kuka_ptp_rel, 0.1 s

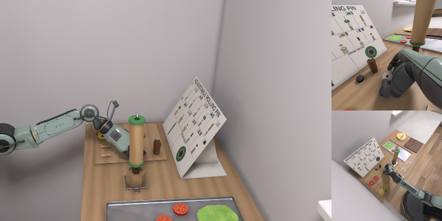R joints 13 22 87 -30 -64 92, 762 -235 834, 67 2 -75, 3 -100 0, 20, tips 22 29 129, 23 84 130, 8 52 89, -13 49 79. Torso joints 564. Camera 192 -1276 1643, 49 74 -46, 85 -52 6

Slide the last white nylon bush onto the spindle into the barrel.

PTP_REL {A1 0.03, A2 -0.01, A3 -0.05, A4 0.01, A5 0.06, A6 0.00}
GRIP(15.9)
SET_index({index_x 1.2, index_y -2.5, index_z 0.0})
